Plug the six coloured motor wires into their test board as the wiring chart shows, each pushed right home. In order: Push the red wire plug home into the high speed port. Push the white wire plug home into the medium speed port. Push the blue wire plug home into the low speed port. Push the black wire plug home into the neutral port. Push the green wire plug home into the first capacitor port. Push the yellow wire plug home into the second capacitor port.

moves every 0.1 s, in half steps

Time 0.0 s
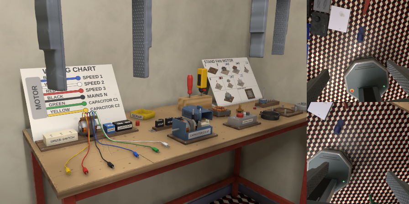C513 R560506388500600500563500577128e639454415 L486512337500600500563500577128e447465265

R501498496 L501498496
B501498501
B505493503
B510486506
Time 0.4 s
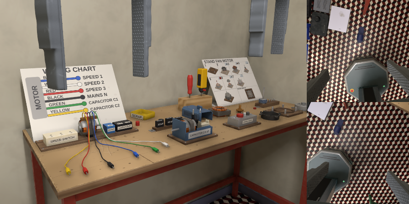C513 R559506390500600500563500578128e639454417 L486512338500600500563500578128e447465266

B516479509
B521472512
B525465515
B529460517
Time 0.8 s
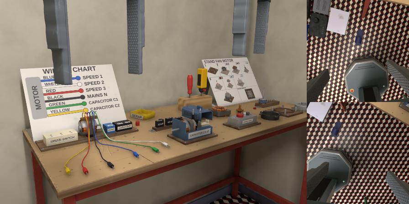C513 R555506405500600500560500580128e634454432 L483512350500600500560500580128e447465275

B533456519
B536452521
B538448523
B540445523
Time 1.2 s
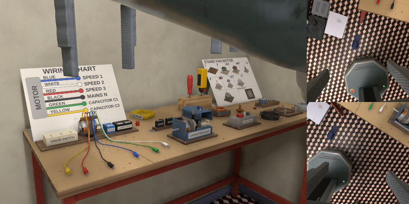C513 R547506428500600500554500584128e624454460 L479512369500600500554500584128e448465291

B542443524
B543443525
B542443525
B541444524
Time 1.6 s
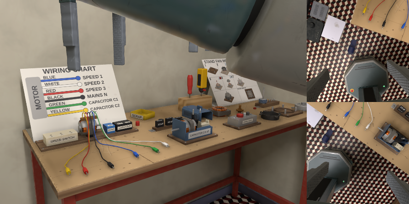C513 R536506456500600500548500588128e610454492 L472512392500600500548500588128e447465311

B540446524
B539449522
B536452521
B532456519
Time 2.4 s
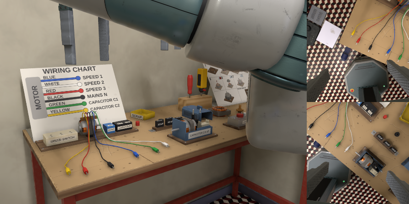C513 R516506492500600500539500592128e585453538 L460512422500600500539500592128e443465340

B510487506
B504494503
hold
hold
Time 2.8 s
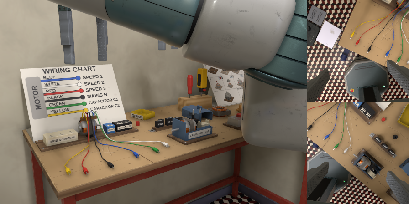C513 R515506494500600500538500593128e582453543 L459512423500600500538500593128e442465342

hold
hold
hold
hold
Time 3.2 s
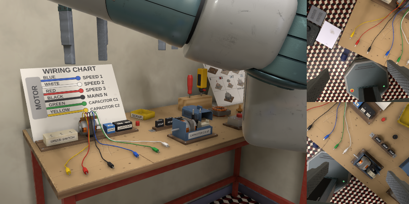C513 R514506494500600500538500593128e583454543 L459512424500600500538500593128e442465343

hold
hold
R494504489497506495460 L496498473e504482472
R483514477490512488460 L490500448e505478442
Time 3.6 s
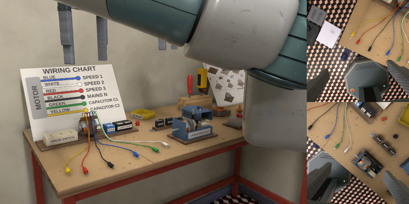C513 R514506494500600499538500592116e582454543 L459512423500600500538500593128e442464342

R462534454485520482460 L483498411e503488410
R442550429479524477460 L478500388e502504391
R426564414480526475460 L479498386
R421570409477528476470 L481500398
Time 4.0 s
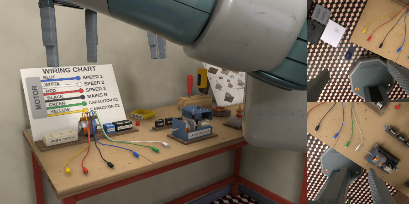C513 R504515482514598486552504585031e568452540 L455512404500600500538500593128e443463324

R421574409479526479500e377518470 L487498425
R422574410479526479500e380524466 L494498448
R422576410481524479500e380532462 L498498471
R422578410481524481500e385544461
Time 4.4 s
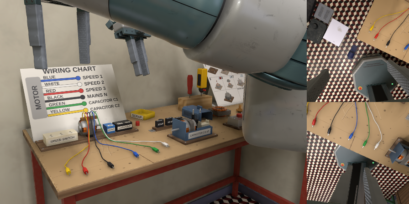C513 R490528468524593472564506576025e547456534 L453512396500600500538500593128e444465314

R422580412483522481500e389552459
R422580412482522483500e393560458
R424582414482522483500e399568457
R424584414482522483500e402578453
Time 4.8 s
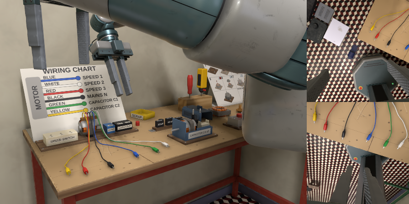C513 R479540455530587461573505568025e529465527 L453512396500600500538500593128e444465314

R426586414482522483500e408582450
R426588416482522483500e413588447
R427590418484522485500e417592443
R431594421484520485500e426600442
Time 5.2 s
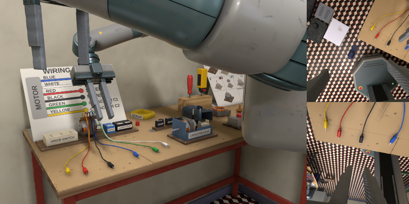C513 R466555441533579449581503558025e513479518 L453512396500600500538500593128e444465314

R434598425484520485500e432602439
R439602432486518486500
R451598446489514490500
R464588458
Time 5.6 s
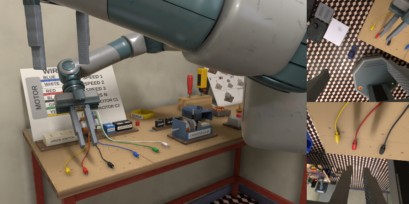C513 R454574428535571439587499549025e503495508 L453512396500600500538500593128e444465314

R480568475
R490550488
R499528496500502502500
hold
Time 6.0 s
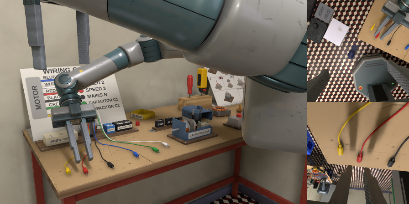C513 R452583426534571438588500548025e500503504 L453512396500600500538500593128e444465314

R502502500
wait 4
R504496501 L504496501
L506496501
hold
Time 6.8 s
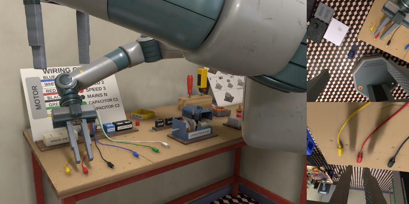C513 R452583426534571438588500548025e500504504 L453512396500600500538500593128e444465314

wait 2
L502498500
hold
R502508500
R502524502500502500500
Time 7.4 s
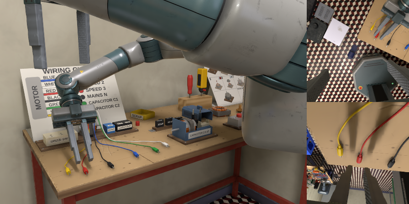C513 R452583426534571438588500548025e500504504 L453512396500600500538500593128e444465314

R501536504500504500500
R501534504
R502524502
R502512500
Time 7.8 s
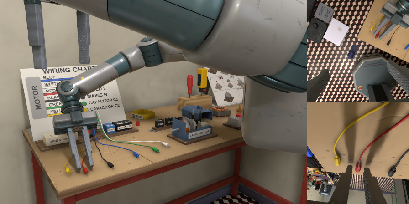C513 R452589426533571437589500546025e500508504 L453512396500600500538500593128e444465314

R502506498
R502502500
hold
hold
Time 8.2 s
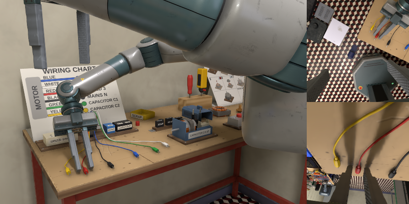C513 R452590426533571437589500546025e500508504 L453512396500600500538500593128e444465314

R502498500500500500475
hold
hold
hold
R502484500502500500500e497486495
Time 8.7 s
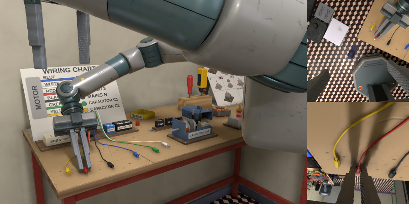C513 R452590426533571437589500546012e500508504 L453512396500600500538500593128e444465314

R502460502504500503500e496464499
R496430512513498508500
R492406525524498516500
R484398538535498521500
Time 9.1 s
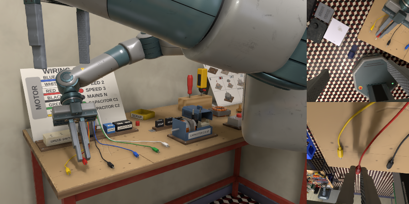C513 R451583427531574441588500547012e501498505 L453512396500600500538500593128e444464314

R481404548539498524500
R476418555543496525500
R475432561543496525500e509386477
R472442563543496525500
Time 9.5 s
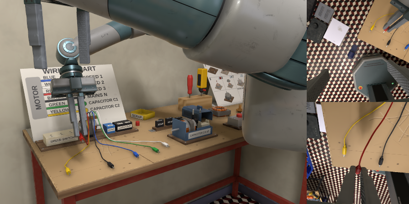C513 R447566437519591462588502548012e503476505 L453512396500600500538500593128e444465314

R472452565543496525500
R470460566543498527500
R470466568545498527500
R469472570545498527500
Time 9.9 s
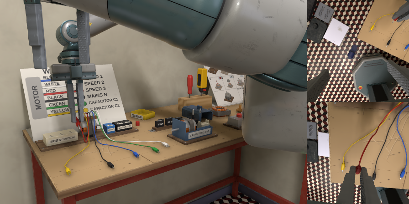C513 R442559448505599486587502550012e505461500 L453512396500600500538500593128e444465314

R467478572545496525500e504452470
R467484572543496525500e501468478
R467490572543496527500e498488488
R469496574543498527500e495504495
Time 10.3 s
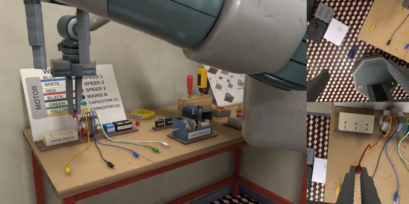C513 R436556460491599512585502552012e506453496 L453512396500600500538500593128e444465314

R467502574543498527500e490518499
R467508572543498527500e486526498
R467514572545496527500e482540501
R467524570545496527500e477558507
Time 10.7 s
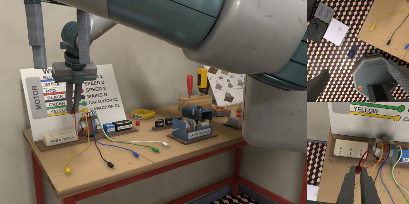C513 R431557471478592532584501554012e505456496 L453512396500600500538500593128e444465314

R465536570545496527500e473570504
R468548566539498526500e471584506
R473558557533498521500e474600512
R482558542524498516500e480598515
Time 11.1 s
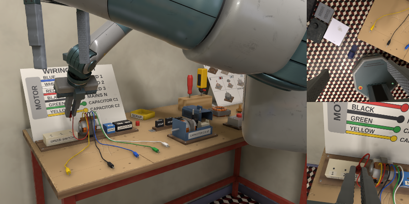C513 R424565484464576554583500556012e501469498 L453512396500600500538500593128e444465314

R490550527e484580510
R496534514507500505500e491544503
Re494524499
hold
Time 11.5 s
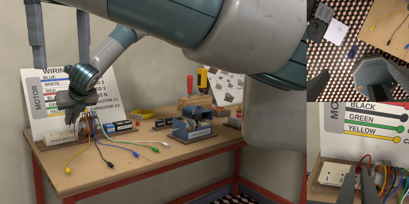C513 R423572487461571559583500556012e499478499 L453512396500600500538500593128e444465314

R502500500
hold
hold
hold
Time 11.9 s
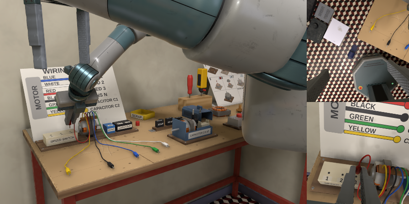C513 R423572487461570559583500556012e499479499 L453512396500600500538500593128e444465314

R504506499
R504514499
R502518498
R502514498
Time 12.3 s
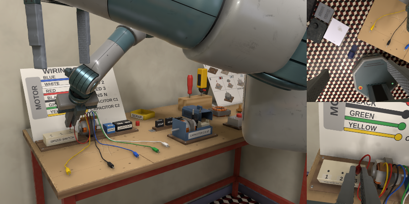C513 R423575487461570559583500556012e498480499 L453512396500600500538500593128e444465314

R502512500
R502512500
R502516500
R504522501
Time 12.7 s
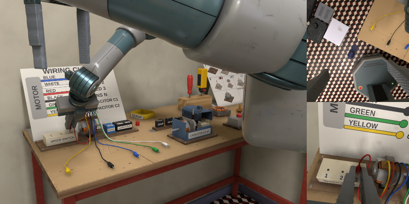C513 R423577487461570559583500556012e498482499 L453512396500600500538500593128e444464314

R504526501
R504530501
R504526501
R504526501
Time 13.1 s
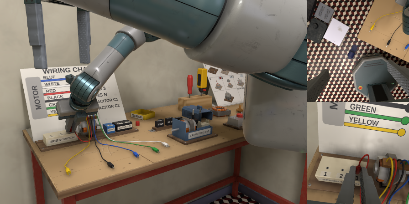C513 R423579487460569560583500556012e497484498 L454512395500600500538500593128e444465314

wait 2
R504510501
R504502501
R504498501
R504494499
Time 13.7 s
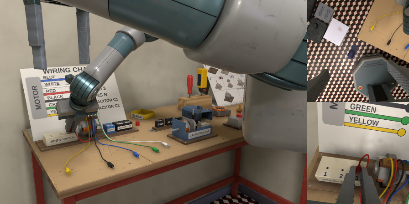C513 R423579487460570560583500556012e497484498 L453512396500600500538500593128e444465314

hold
hold
R504494499500500500513
hold
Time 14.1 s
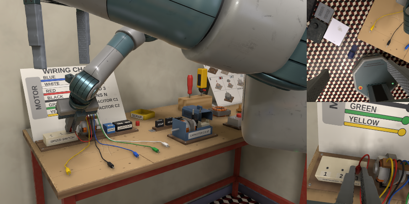C513 R423579487460570559583500556024e497483499 L453512396500600500538500593128e444464314

hold
hold
R502496500
R512482490
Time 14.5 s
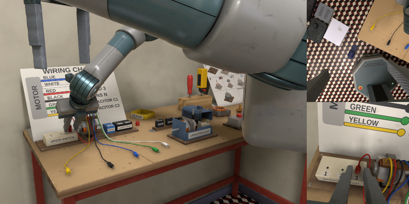C513 R423579486461570559583500556025e497483498 L453512396500600500538500593128e444464314

R528462478498500500500
R554442466489500494500
R579434459478500485500
R595436462469500479500
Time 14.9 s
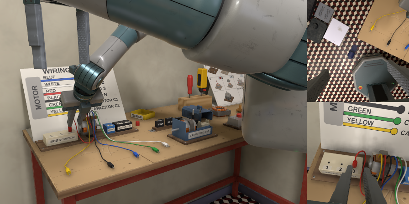C513 R430571482462574555583500556025e501476501 L453512395500600500538500593128e444464314

R602446469463500474500e561446564
R605458477462500472500
R602468483460500472500
R601476485460500472500
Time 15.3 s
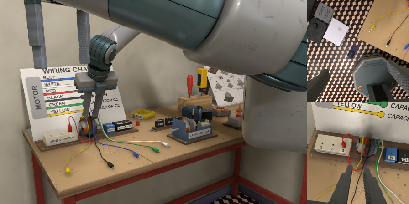C513 R445564477472587540583500556025e512468513 L453512396500600500538500593128e444465314

R601482489460500472500
R600488493460500472500
R598492494460502472500
R598496494460502472500e571524565
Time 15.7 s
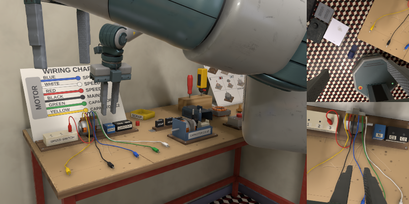C513 R463561475489598516583500556025e524469525 L453512396500600500538500593128e444465314

R596500496460500472500e570528561
R593504498460500472500
R593508498460500472500
R593512500460500472500
